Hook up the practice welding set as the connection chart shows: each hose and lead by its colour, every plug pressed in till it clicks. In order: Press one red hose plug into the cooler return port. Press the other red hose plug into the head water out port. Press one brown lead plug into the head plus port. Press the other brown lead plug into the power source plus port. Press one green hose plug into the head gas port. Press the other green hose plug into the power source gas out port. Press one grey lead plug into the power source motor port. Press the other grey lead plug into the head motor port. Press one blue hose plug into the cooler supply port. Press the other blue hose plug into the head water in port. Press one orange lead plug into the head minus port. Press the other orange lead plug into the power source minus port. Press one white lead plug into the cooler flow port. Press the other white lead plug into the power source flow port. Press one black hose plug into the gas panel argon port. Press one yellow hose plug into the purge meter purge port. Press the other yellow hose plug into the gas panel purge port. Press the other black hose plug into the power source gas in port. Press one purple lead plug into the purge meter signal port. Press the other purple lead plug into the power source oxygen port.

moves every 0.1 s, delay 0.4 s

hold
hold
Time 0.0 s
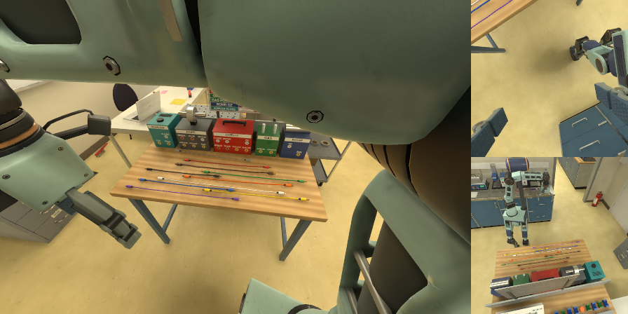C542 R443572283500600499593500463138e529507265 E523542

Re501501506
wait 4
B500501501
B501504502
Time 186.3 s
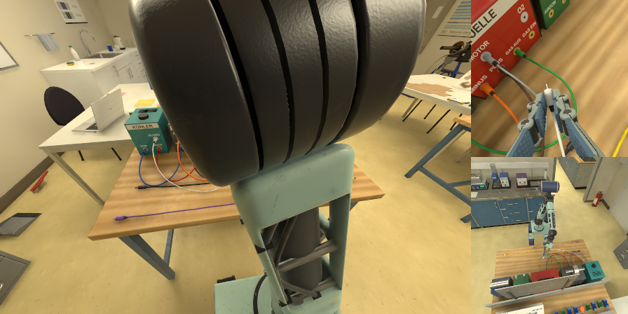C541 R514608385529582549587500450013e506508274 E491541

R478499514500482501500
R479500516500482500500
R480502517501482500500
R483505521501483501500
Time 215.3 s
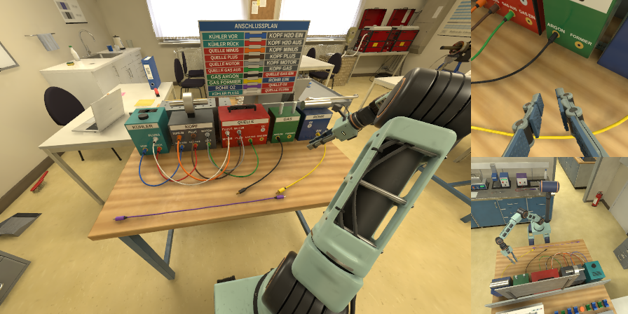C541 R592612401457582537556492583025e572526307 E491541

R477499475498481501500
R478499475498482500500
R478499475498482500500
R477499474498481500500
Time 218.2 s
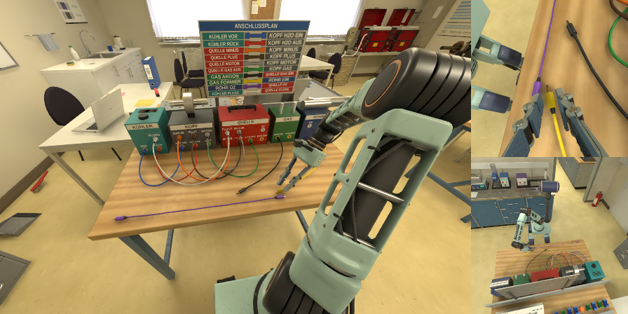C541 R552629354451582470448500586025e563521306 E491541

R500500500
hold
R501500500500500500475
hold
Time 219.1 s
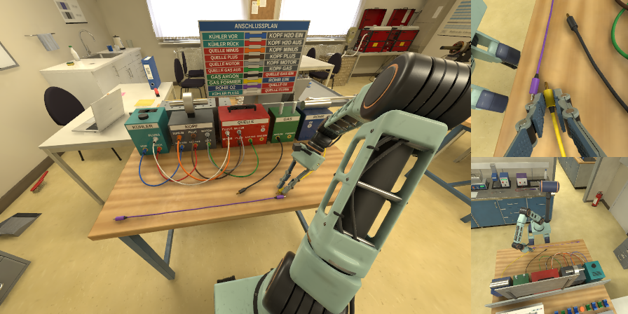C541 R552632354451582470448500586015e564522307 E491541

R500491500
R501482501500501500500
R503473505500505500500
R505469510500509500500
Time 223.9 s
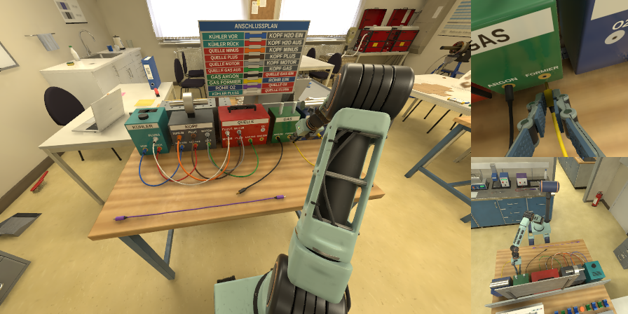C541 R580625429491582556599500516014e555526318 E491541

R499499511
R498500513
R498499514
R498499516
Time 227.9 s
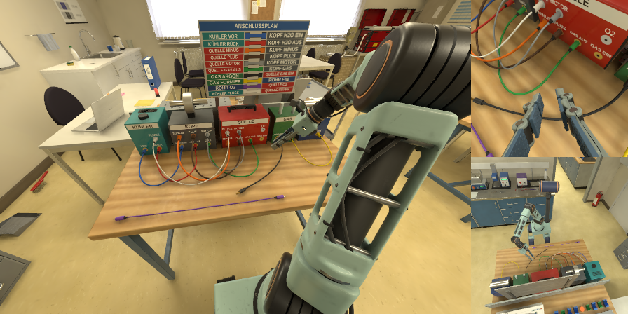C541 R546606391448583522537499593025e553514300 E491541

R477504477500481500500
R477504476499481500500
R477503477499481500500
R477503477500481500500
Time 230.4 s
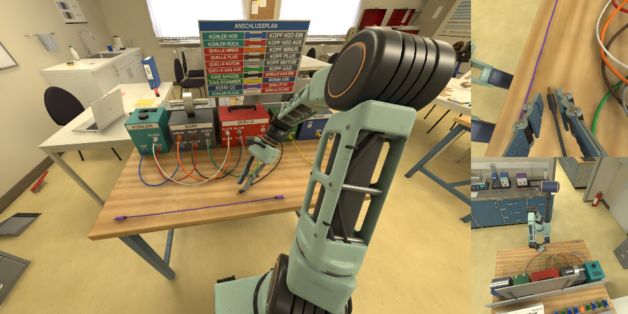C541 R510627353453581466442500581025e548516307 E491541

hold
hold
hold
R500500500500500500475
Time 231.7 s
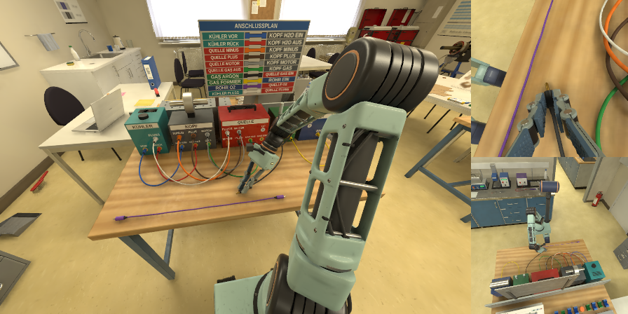C541 R510633353453581466442500581014e549518310 E491541

R506471511500513500500
R508478515500516500500
R509486517499518501500
R510491518499519501500
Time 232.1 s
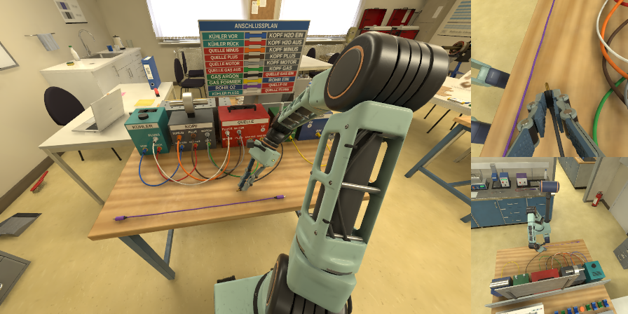C541 R510629353452581466442500582014e548516306 E491541

R511494519500519500500
R511494519501518499500
R511494519501518500500
R511494519500519500500
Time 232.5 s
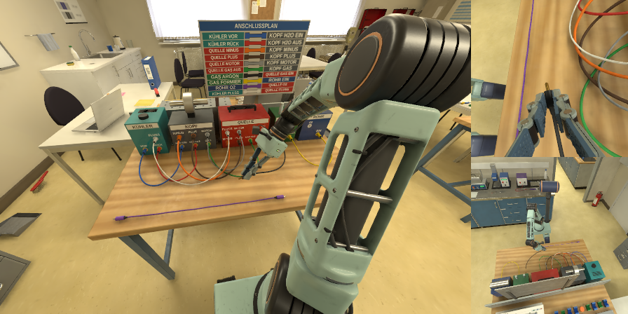C541 R514617360446581479463500593014e547513300 E491541

R511494519500519500500
R510494519500519500500
R511494519501519500500
R511493519501519499500
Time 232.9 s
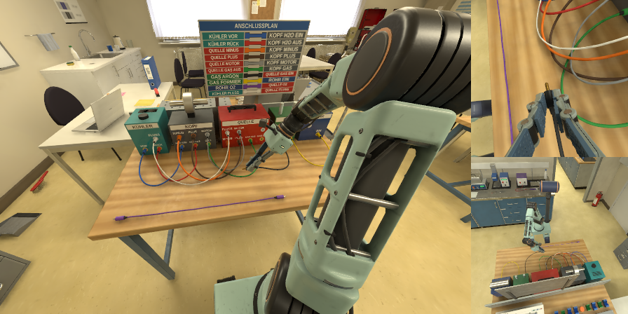C541 R518614368442581494490500600014e548512297 E491541

R511493519500519499500
R511494519500518500500
R512496520500518500500
R512497520500519500500
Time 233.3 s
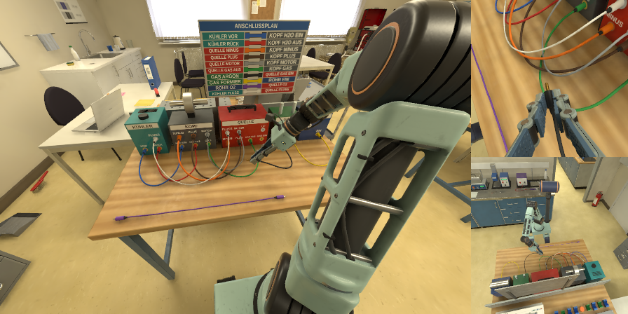C541 R523612376443581511519500598014e547510294 E491541

R511499519501519500500
R512500519501519500500
R512502519500519500500
R511505519500518499500
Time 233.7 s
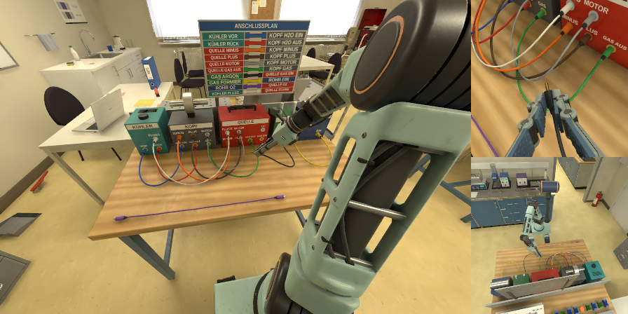C541 R527610384448582524542501591014e546509292 E491541

R511507519500518499500
R511508518500519500500
R510510518501519500500
R508512517501519500500
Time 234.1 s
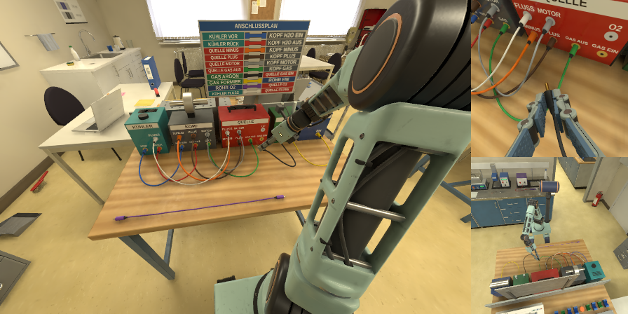C541 R533610394458582539569501573014e544509291 E491541

R507513516500519500500
R505515516500519499500
R501517518500517499500
R498521521500515500500
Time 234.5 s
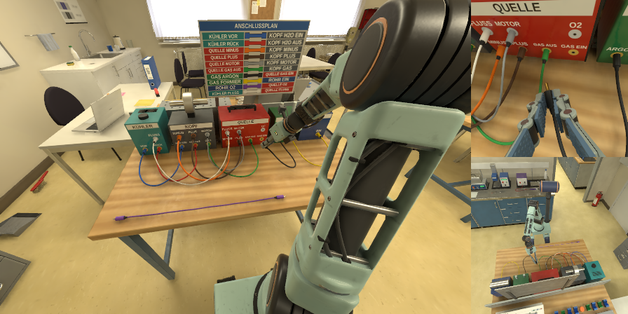C541 R537613402470582549586501551014e543510294 E491541

R498517522500510500500
R497509520
R498501514
R499500507501501500500
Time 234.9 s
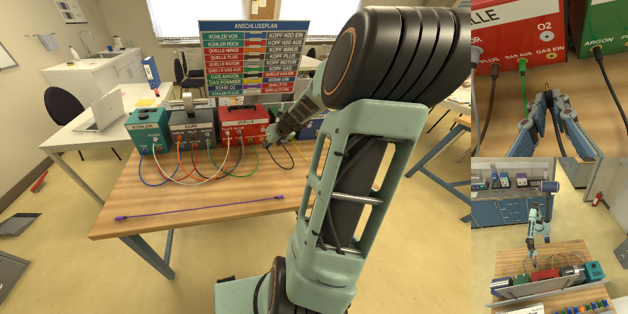C541 R539620409485582555597500525014e540511299 E491541

hold
hold
hold
R502499503
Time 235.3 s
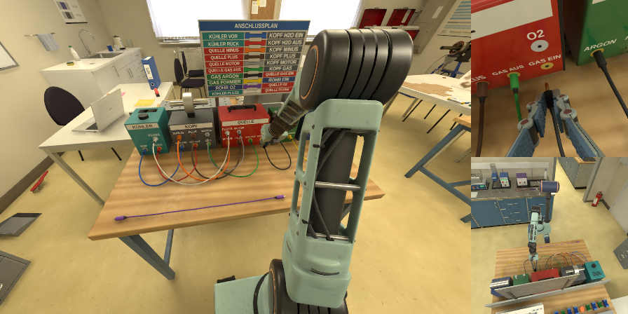C541 R538625417490582556599500517014e537515307 E491541

R504499506
R505500508
R503500508
R501499509
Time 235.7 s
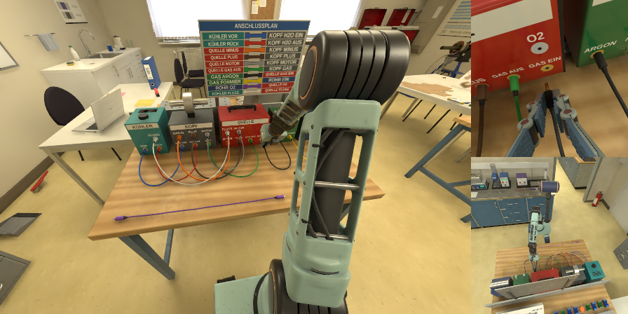C541 R538625418491582557599500516014e537515307 E491541

R499500510
R498500510
R498500510
R499499510
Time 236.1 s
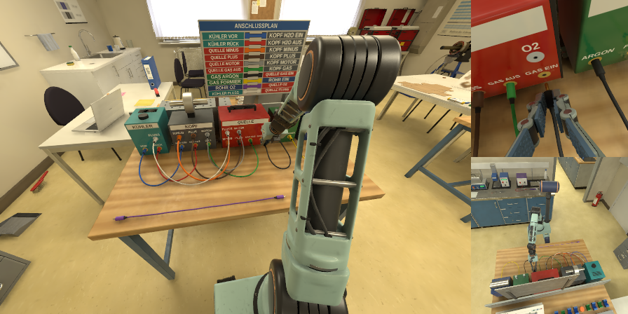C541 R540625421491582556599500516014e537517309 E491541

R499500510
R499499511
R498499513
R498499513
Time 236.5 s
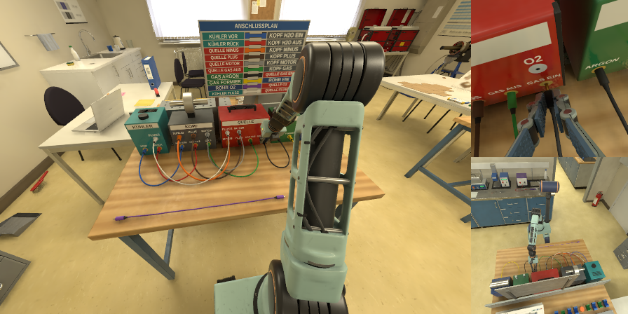C541 R539625426491582556599500516014e536518313 E491541

R498499515
R498499514
hold
R499499509
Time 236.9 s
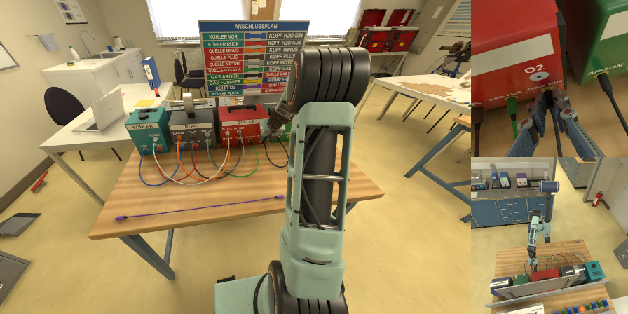C541 R538625429491583555599501516014e535520316 E491541

R500499506
R500499502
R501499499
hold
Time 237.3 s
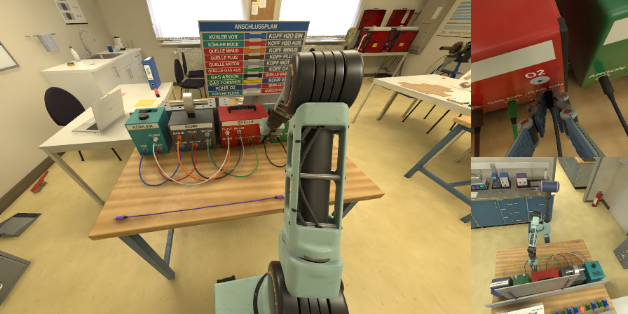C541 R538625430491584554599501516014e534521317 E491541

R501499499
Re496499500
hold
hold
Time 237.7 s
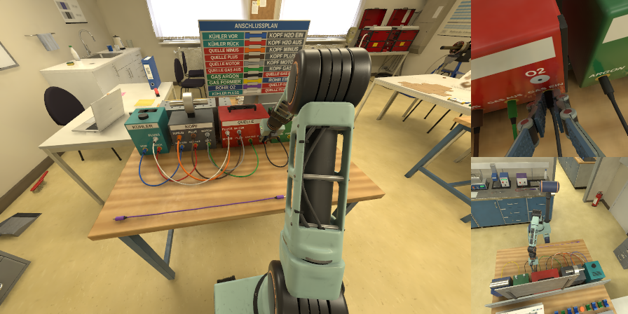C541 R538625429491582556599500516014e535520315 E491541

R500499499500500499510
hold
hold
R500500499
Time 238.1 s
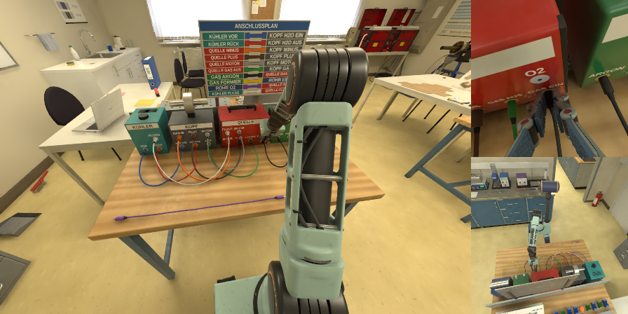C541 R538625429490582556599500516014e535520315 E491541

R500499499
R501493495
R502485489
R502474482
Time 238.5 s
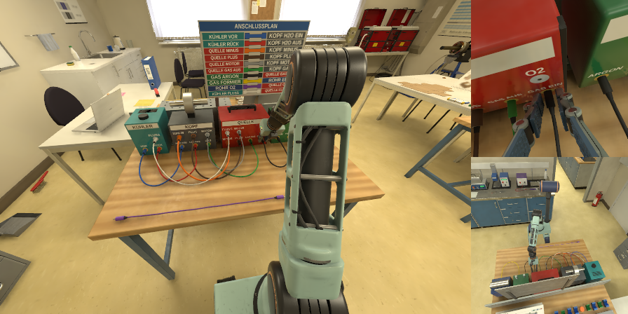C541 R538625429491582556599500516024e534520315 E491541

R503467476
R504463470500503500500
R504465467499506500500
R503475467499512501500
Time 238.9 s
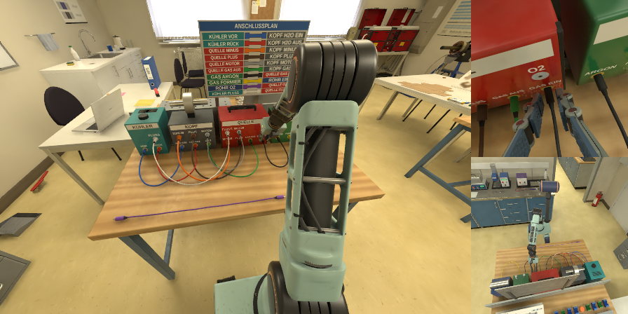C541 R539620426491582556599500516024e534518312 E491541

R502488470499517501500
R501497471499518500500
R501501471499519500500
R501504471499519500500
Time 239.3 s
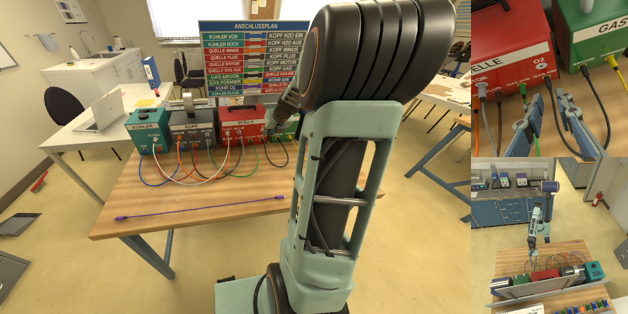C541 R541605413495582557600500510024e532510297 E491541

R500505472499519500500
R500505472499519500500
R501505472499519500500
R501504472499519500500
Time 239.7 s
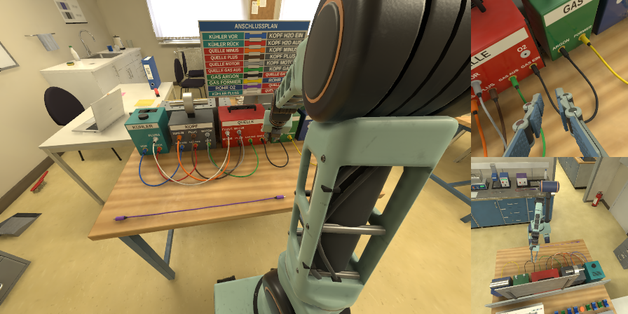C541 R542604401508582556599500486024e528506283 E491541

R501504472500519500500
R501505471500519500500
R501504471499519500500
R501504471499519500500
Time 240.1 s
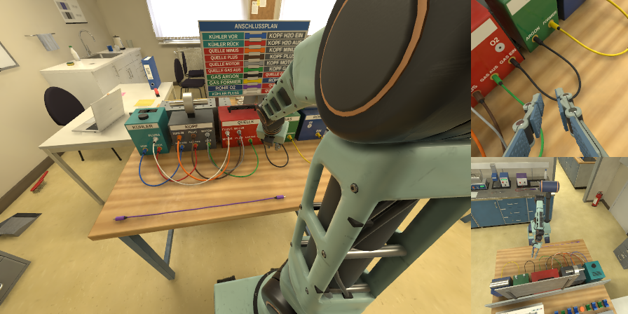C541 R542605389523582552591500459024e528505276 E491541

R500505472499518501500
R500504471499519501500
R500504471499519500500
R500503470499519500500
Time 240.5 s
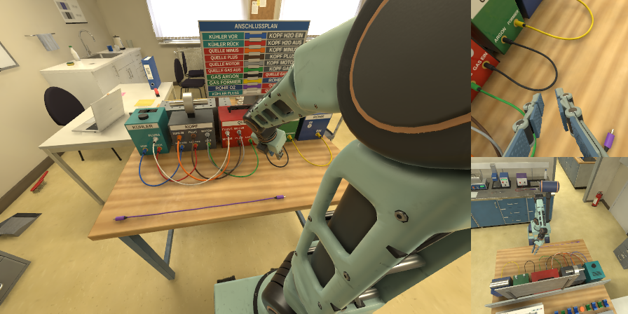C541 R543607375538582542574500433024e531504271 E491541

R500503471499518500500
R501502471500518500500
R500504471500518501500
R500510473499517501500
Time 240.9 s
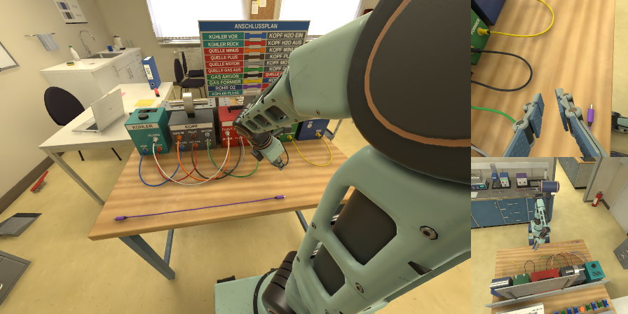C541 R543609362548583530553500415024e532504270 E491541

R500517477499515500500
R500520486499510500500
R500518493
R500510499
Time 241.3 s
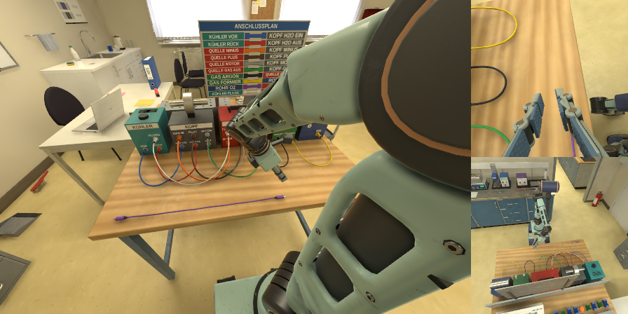C541 R543610350553583517529501404024e532504269 E491541

R500503500
hold
hold
R500508500500501499500
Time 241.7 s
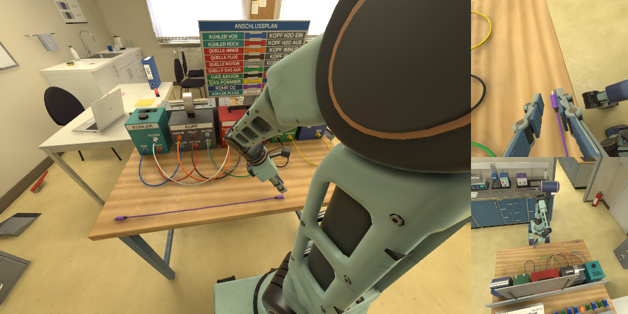C541 R543618344555583510517500401024e528504272 E491541

R501516500
R500521500500501499500
R500523499500501499500
R500520500
R500515500e487504508
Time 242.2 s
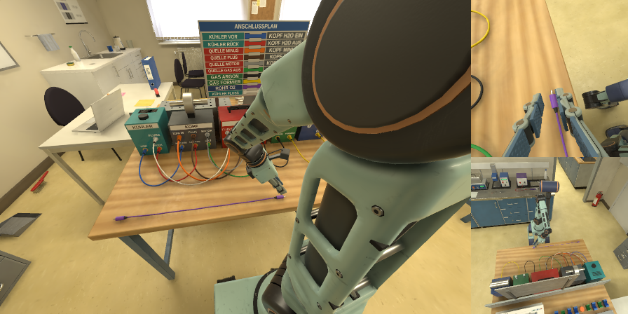C541 R543619344555583509517500401024e526504274 E491541

R500511499
R499508500
R500504501
hold
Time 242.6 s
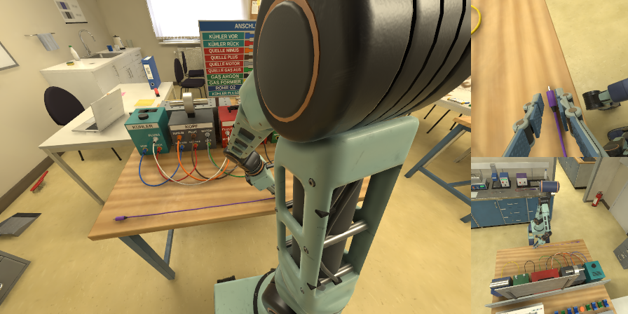C541 R544629344557582508515499401024e519506280 E491541

hold
R500500500500500500476
hold
hold
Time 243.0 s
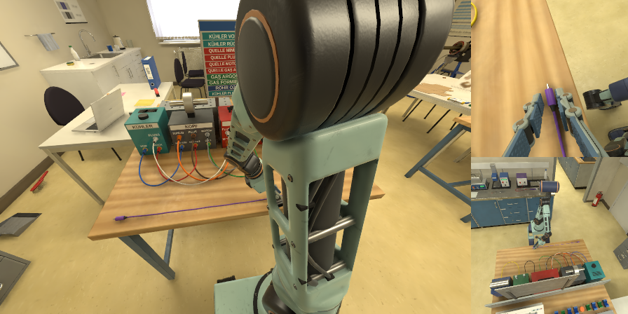C541 R544632344557582509515500401024e516507283 E491541

hold
hold
hold
R500499500
R500492500
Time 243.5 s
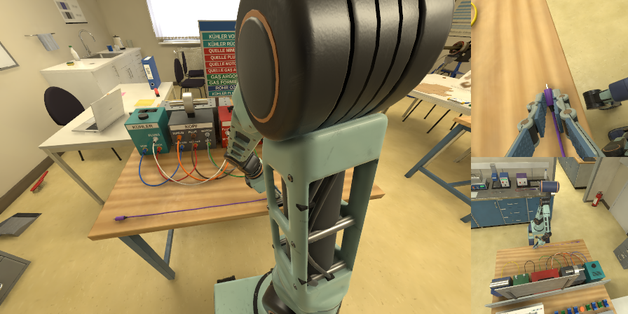C541 R544632344557582508515500401014e516507283 E491541

R501482501
R505472505500497500500
R511466511500494500500
R518471519500490500500
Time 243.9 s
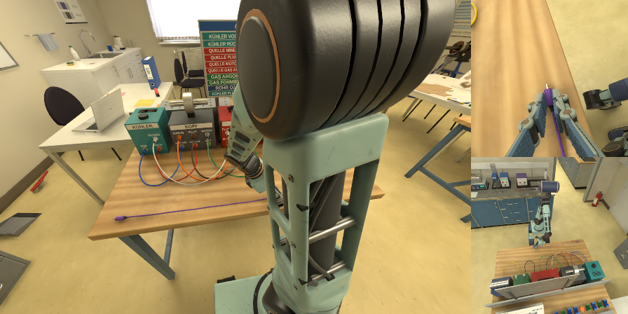C541 R544632344557582508515500401013e516507282 E491541

R523481526500485499500
R526489529501482499500
R525492529501482499500
R525493529501482500500
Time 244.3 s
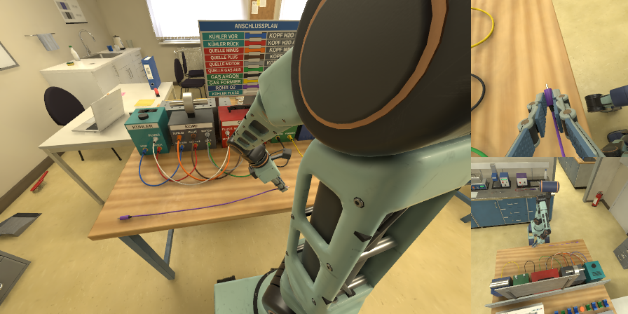C541 R547619348555582512522500402013e525505275 E491541

R525494530501482500500
R526494529501481500500
R525494528500482500500
R525494529500482500500
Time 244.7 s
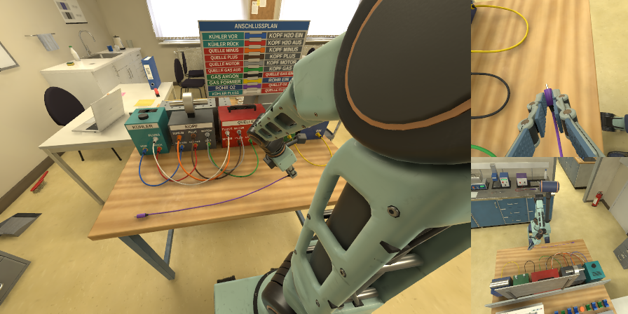C541 R557614360551582526546500411013e531504272 E491541

R524495529501482500500
R524494528501483499500
R524494526501484499500
R523495525501484499500
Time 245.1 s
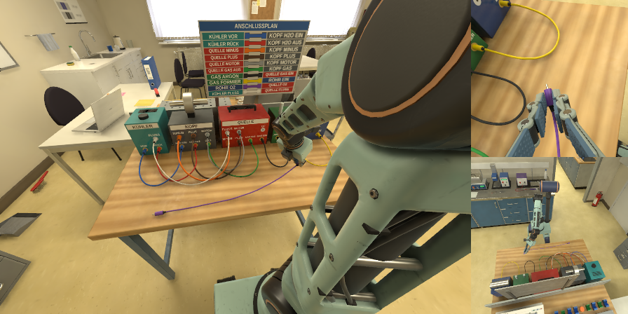C541 R568612373541583538568500426013e532504273 E491541

R523494525501484499500
R523494526500483500500
R524494527500482500500
R525494529501481500500e529508521
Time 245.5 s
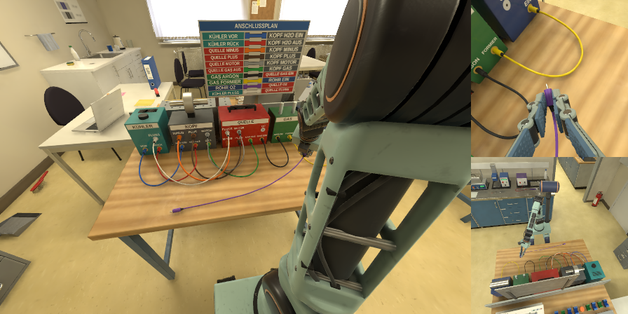C541 R578610385531583547584500445013e531505280 E491541

R524495529501481500500e532510521
R525496528501482499500e532513522
R525497529501482499500
R524499529501482500500
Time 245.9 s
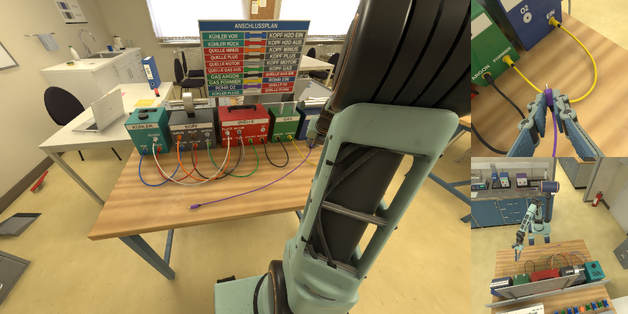C541 R587608395520583552594500465013e537508289 E491541

R524501532501482500500
R519505534501484500500
R509509536500489499500
R501510534501494499500
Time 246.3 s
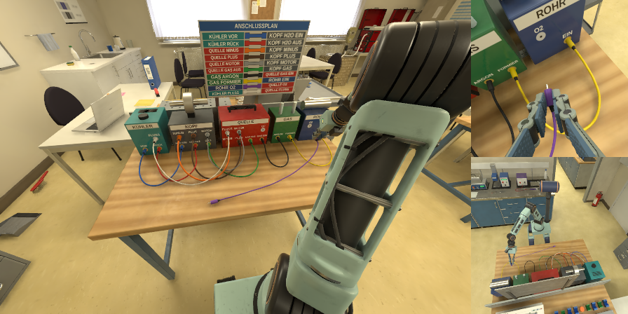C541 R598606407505583556600500491013e551513299 E491541

R497506526
R498501515501500500500
R499499506
R499500502
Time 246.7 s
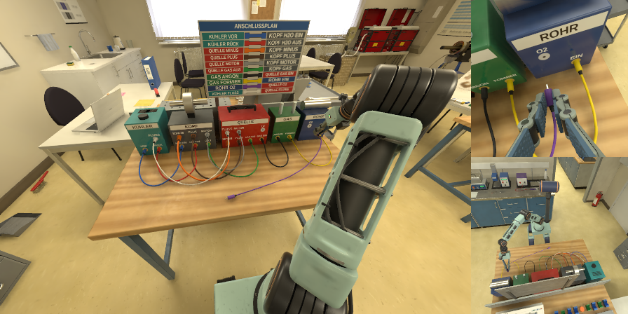C541 R605608422491583555599501514013e564525313 E491541

hold
hold
R502499503
R504499506
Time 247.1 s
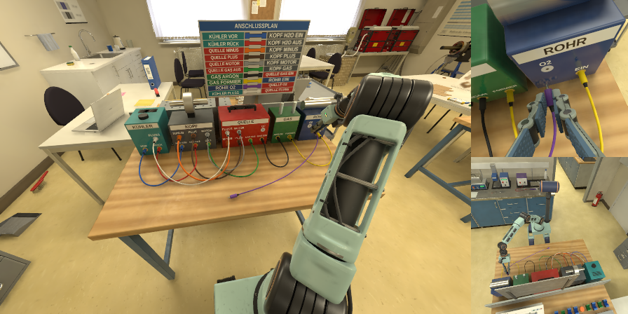C541 R604610430491582556599500516013e565530318 E491541

R504500509500499500500
R502501510
R501500510
R499500509
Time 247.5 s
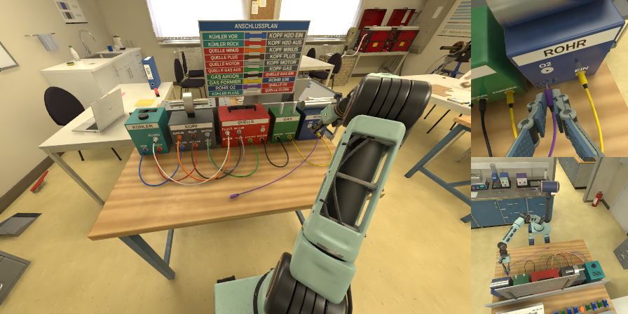C541 R605609431491582556599500516013e565530318 E491541

R499500509
R499500509
R499500508
R499499509
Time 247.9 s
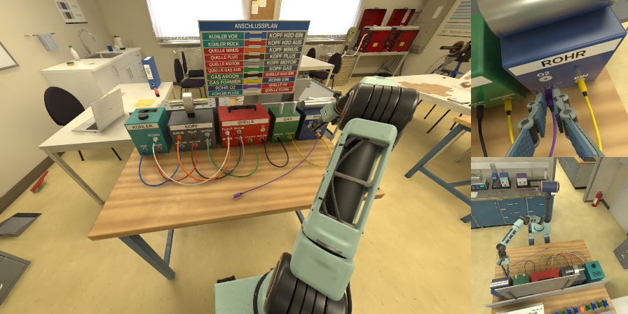C541 R605610435490582556599500517013e567534322 E491541

R498500511
R498500512
R498500515
R497500516
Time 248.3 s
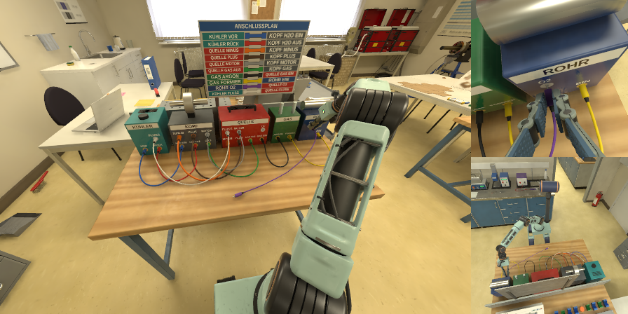C541 R605610438490583555599500517013e567537324 E491541

R498500513
hold
R498500511
R499500508
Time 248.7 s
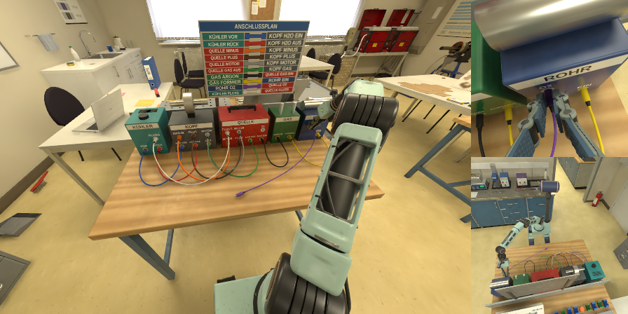C541 R605610441490584554599501517013e567540328 E491541

R499500504
R499500501
R499500500
hold
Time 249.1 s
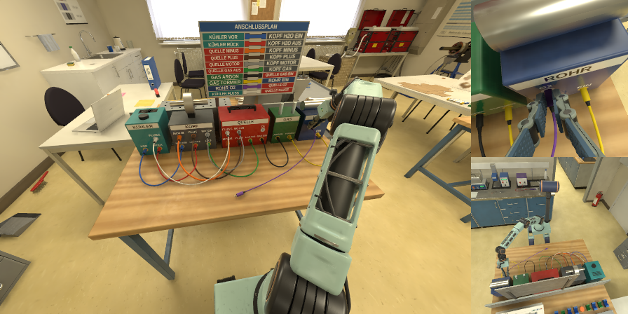C541 R605610441490584553599501517013e567541328 E491541

R499499501501500500500
hold
hold
R500499501500500500511
